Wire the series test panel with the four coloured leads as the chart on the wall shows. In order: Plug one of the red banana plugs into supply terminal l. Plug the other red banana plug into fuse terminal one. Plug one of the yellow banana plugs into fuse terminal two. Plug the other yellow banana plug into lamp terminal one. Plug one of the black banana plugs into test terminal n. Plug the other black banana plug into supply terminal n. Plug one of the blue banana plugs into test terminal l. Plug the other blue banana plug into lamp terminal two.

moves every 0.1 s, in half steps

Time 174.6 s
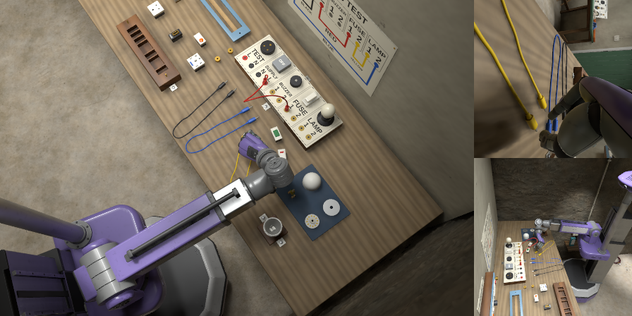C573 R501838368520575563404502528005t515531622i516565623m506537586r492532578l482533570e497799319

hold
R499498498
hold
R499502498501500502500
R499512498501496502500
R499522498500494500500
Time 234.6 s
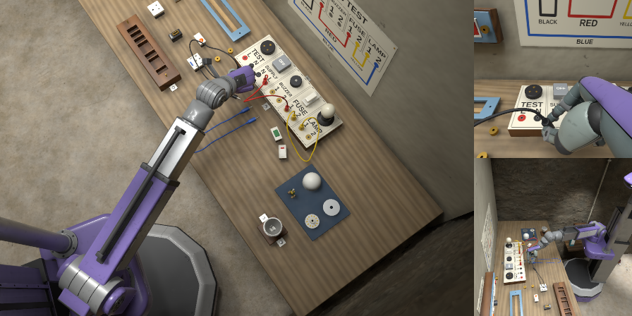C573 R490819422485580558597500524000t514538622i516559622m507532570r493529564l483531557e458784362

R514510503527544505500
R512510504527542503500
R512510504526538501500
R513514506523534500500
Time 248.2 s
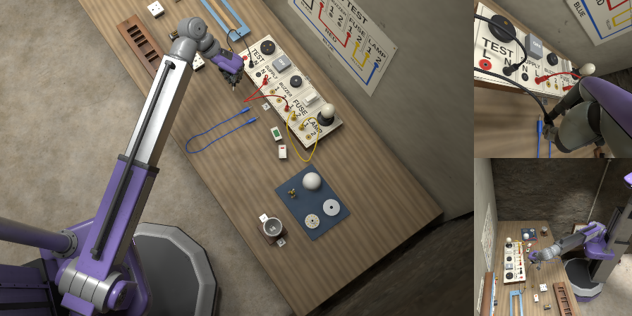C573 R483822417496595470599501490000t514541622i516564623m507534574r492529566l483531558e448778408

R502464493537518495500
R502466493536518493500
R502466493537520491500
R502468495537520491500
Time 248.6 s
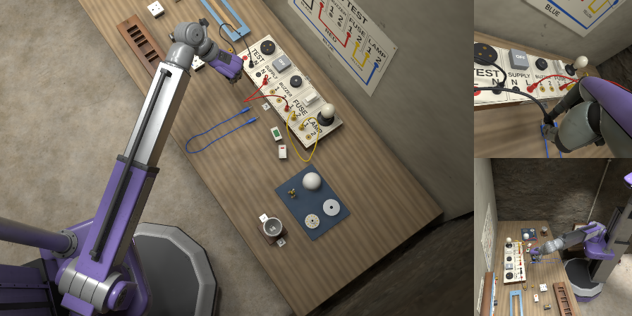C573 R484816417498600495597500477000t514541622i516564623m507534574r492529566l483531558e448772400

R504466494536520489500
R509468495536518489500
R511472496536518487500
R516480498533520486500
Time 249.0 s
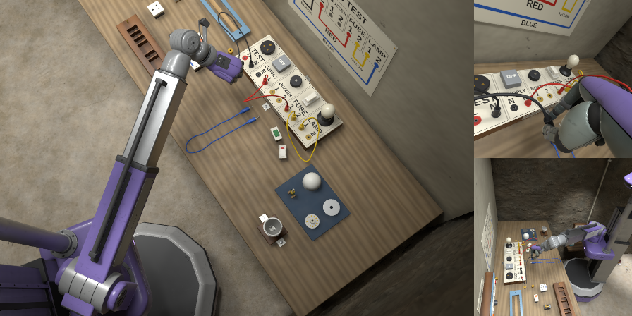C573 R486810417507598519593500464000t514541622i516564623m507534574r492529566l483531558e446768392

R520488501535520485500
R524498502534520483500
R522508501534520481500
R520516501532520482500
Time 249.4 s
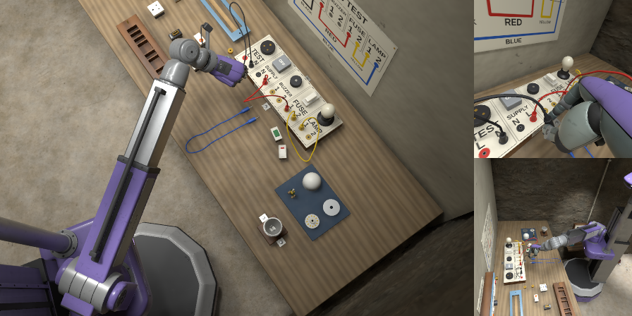C573 R491810419523589539587499452000t514541622i516564623m507534574r492529566l483531558e445772387

R516522503531520480500
R511524502530520478500
R507528502530518478500
R505530502530518478500t502508497m500499499l501500502
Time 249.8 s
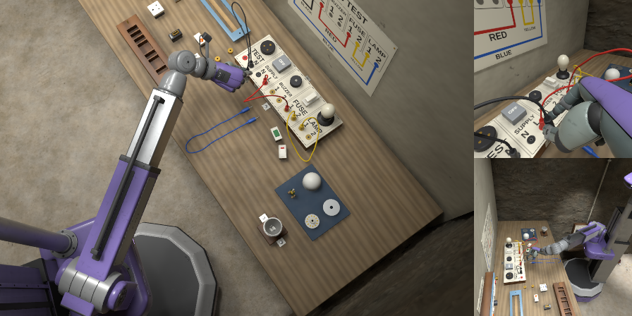C573 R494816420541575552580498440000t514541622i516564623m507534574r492529566l483531558e441783385

R503536503528518477500
R501542504521516482500
R503546503514510486500
R504540500508506493500
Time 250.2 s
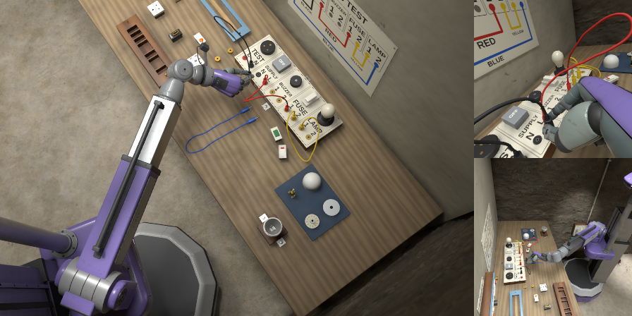C573 R495824421554562557574498433000t514541622i516564623m507533573r492529566l483531559e438796386

R502532499
R499516498
R499506496
hold
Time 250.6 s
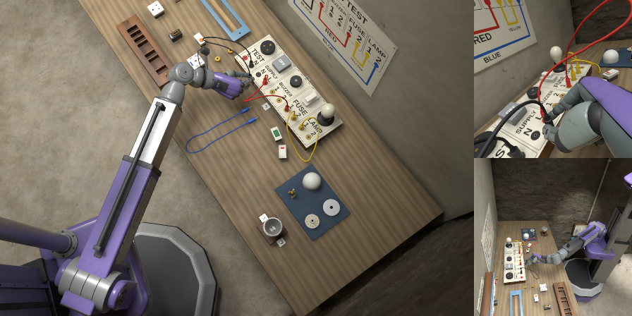C573 R495827421554561557573498432000t514541622i516564623m507533573r492529566l483531559e438801386

hold
hold
hold
hold
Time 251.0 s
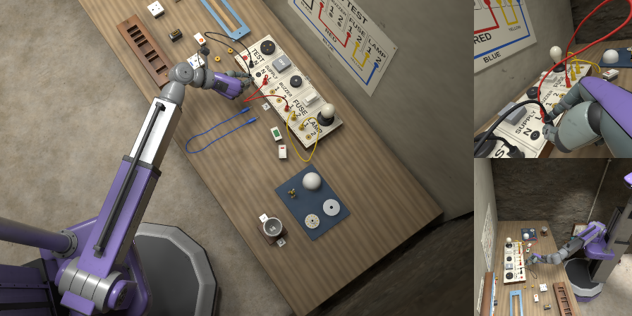C573 R495827421554562557573498432000t514541622i516564623m507533573r492529566l483531559e438801386

hold
hold
R514500514499500503500
R527502528498500505500
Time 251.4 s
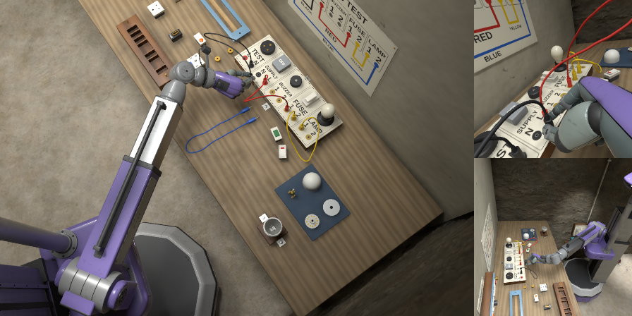C573 R497827423554562557573498432000t514541622i516564623m507533573r492529566l483531559e438801387

R531502533498500507500
R527502526500500506500
R518502519
R513504512
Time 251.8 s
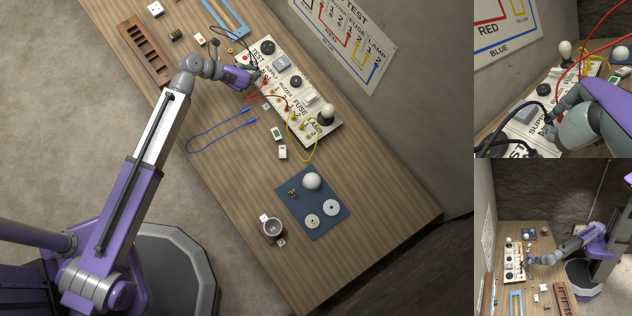C573 R501828428552565556573500432000t514541622i516564623m507533573r492529566l483531559e444800393

R507506506
R503506501
R499508498
R499508498
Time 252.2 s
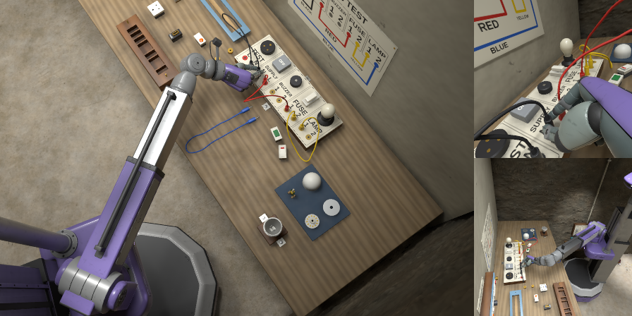C573 R502831429552565556573500432000t514541622i516564623m507533573r492529566l483531559e445801394

hold
R499500498
hold
hold
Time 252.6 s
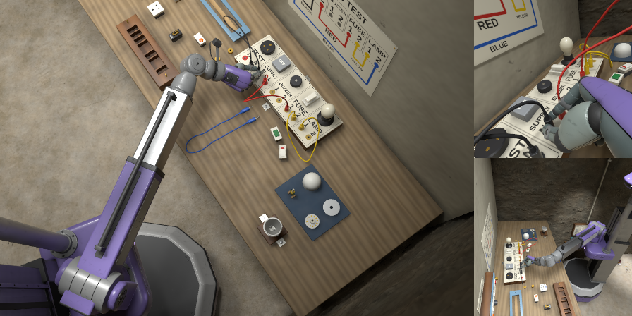C573 R502831429552564556573500432000t514541622i516564623m507533573r492529566l483531559e445802394

hold
Rt502509497i500493499
R499502498t503514494i502488497
R499506496t503515493i502487497m500499498r499500497l501500500
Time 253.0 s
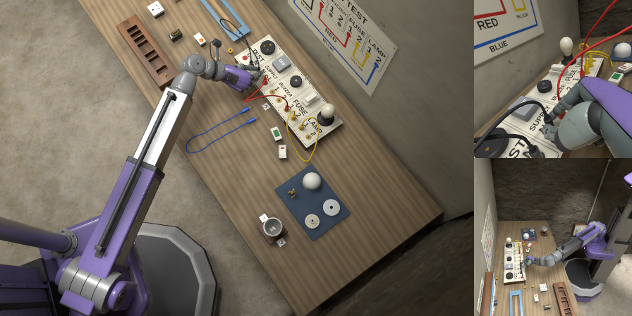C573 R502832429552564556573500432000t515541622i516564622m507533573r492529566l483531559e445802394

R499510496t502516493i502486496l500500499
R499512498t502517493i502484496m500499498
R500514500499500503500t502519491i503480494m500500498
R500516500t502522489i503477493
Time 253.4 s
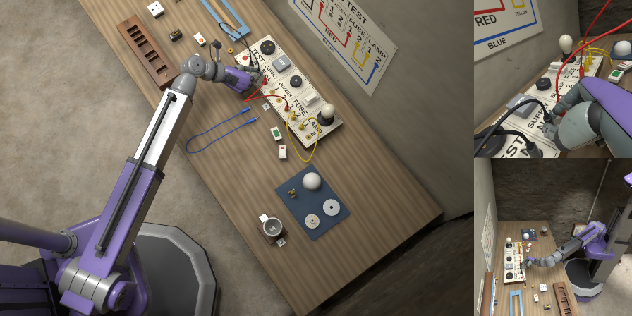C573 R502833429551565556573500432000t516542621i516564623m507533571r492529565l483531557e445804394

R499514498t503525487i504473491
R499516498t503527485i505470489l501500500
R500518500t503530483i506468488r500500498
R501520502
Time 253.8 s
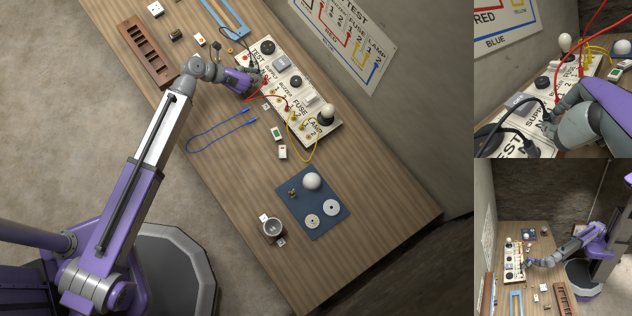C573 R502835429552565556573500432000t518543621i516564622m507533571r492529564l483531557e445805394

R503518501t501529483i506468487
R503512501t500529483
hold
hold
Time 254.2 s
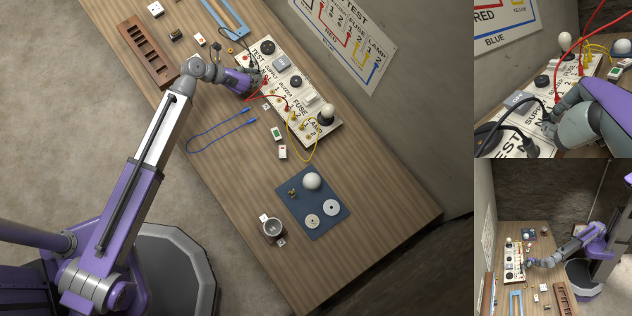C573 R502836429552565556573500432000t518543621i516563622m507533571r492529564l483531556e445806394

hold
hold
R502500499t499524487i505473491
R499494498t499509496i501490498r500500499
R499494498t501500500i500501500r500500501l500500501
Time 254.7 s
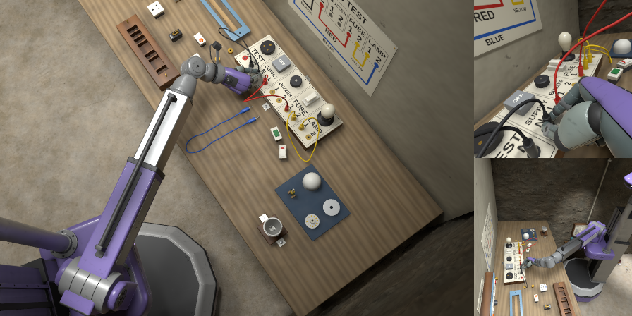C573 R502835429551565556573500432000t517542622i515564622m507533571r492529564l483531556e445806394

R499494496t501499500r499500500l499500500
R494494489i500501500r500500499l500500499
R487490481t500500499r500500499l501500500
R477480468t500498499i500502500l501500500
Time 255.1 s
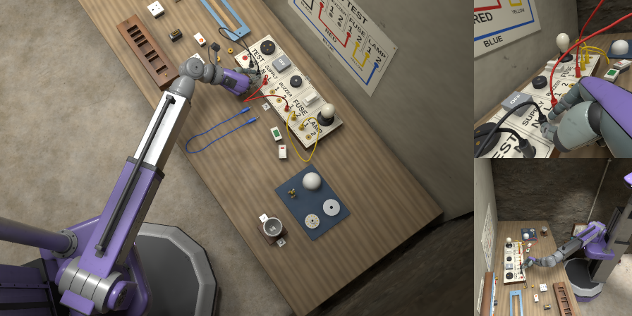C573 R501834427551565556573501432000t518541622i515565622m507533570r492529564l482531556e444805392

R471468451500504500500t499496500m500500503r500500503l501500503
R469468433498512505500t499492500m500500506r500499505l500500505
R471472417496522512500t498492501m500502511r499501509l500500509
R476482413493528515500m500502507l500500505
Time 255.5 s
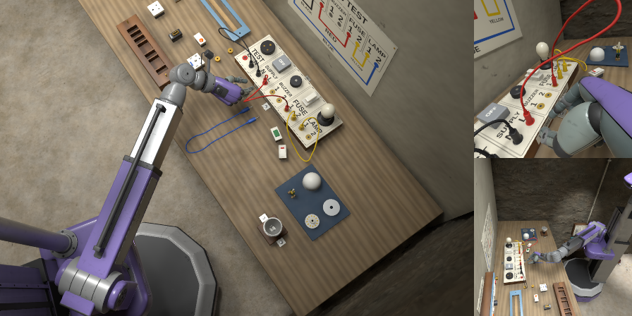C573 R494829412553569550566503425002t517533622i515567623m507533578r492529571l482531562e439799384

R481490415493528515500i500499500m500501504r499501505l500501508
R485502431494526513500t499498500i500498500m500501503r500501503l500501506
R489514447496524512500i500497500r500501503l500501506
R495530468497516510500i500498500m500501503r500501502l500501502
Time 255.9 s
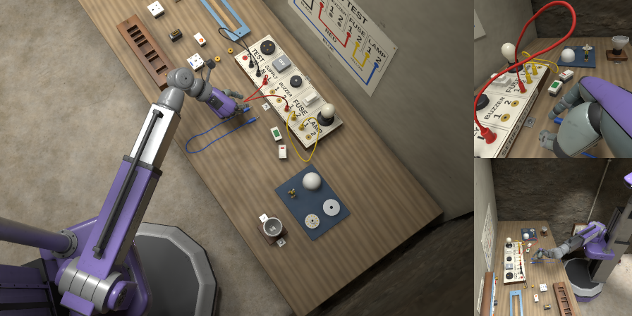C573 R491830399554575539553506415004t515531622i515565623m507535582r491530577l482531569e438795379

R499540485m499502505r500501502l500501502
R500538496499504503500l500501502
R499528498
R499514498
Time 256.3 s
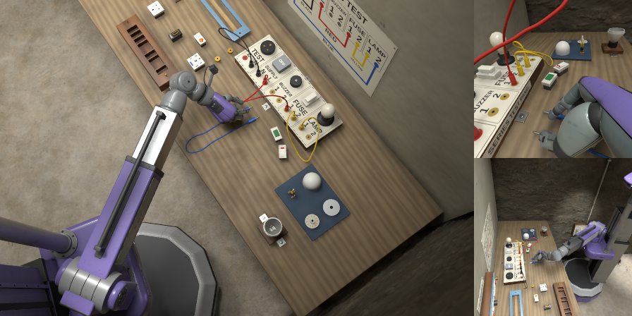C573 R491837398554576537550506414005t515531622i516565623m506536586r491531578l482532570e439801379

hold
hold
R500510500
R498524501
R498530501
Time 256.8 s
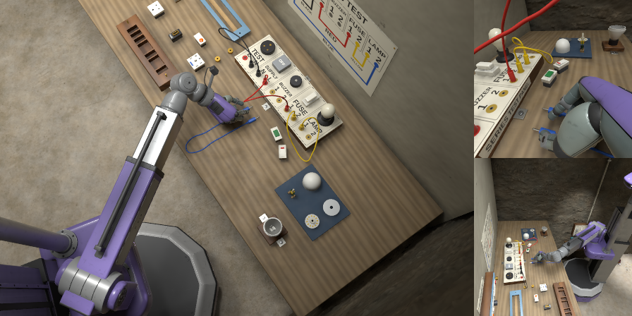C573 R491840399554576537550506414005t515531622i516565623m506537587r491531578l482532570e438803379

R498528501502502499500
R500522500
R499516498
R499510498500500500500
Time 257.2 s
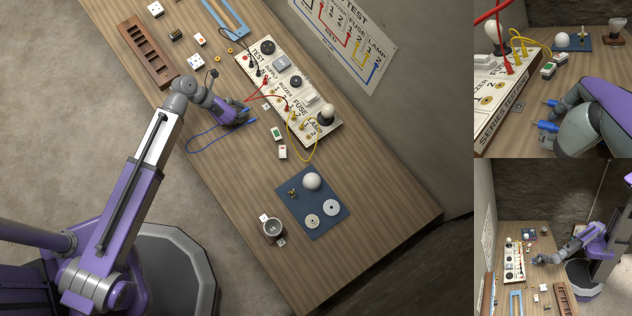C573 R491845399554575537550506413005t515531622i516565623m506537587r491531578l482532570e438807380

R499506498
hold
hold
Rt500503500i500497499
Rt499505500i500495499
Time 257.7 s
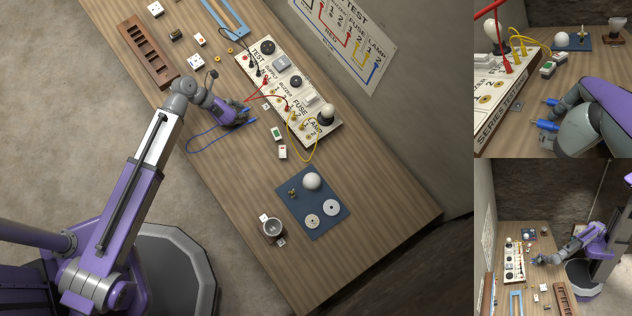C573 R491845399555575537550506413004t515531622i516564623m506537587r491531578l482532570e438808380

Rt500505500i500497499
Rt500504500i500501500
Rt499504500
Rt499504500i499504501
